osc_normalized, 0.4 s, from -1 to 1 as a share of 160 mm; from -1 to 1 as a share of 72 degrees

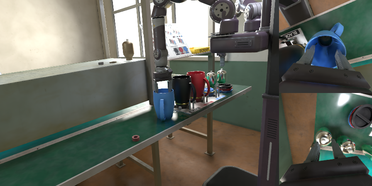R 437 -531 934, -1 1 -100, -35 94 1, 40. L 347 309 897, -1 0 -100, 50 87 -1, 68. Base. Camera -418 1100 1197, 75 -61 -25, -64 -76 -9

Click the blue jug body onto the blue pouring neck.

[0.000, 0.000, 0.000, 0.000, 0.000, 0.000, 0.15, -0.001, 0.002, -0.006, 0.000, 0.000, 0.000, -0.44, 0.000, 0.000, 0.000]
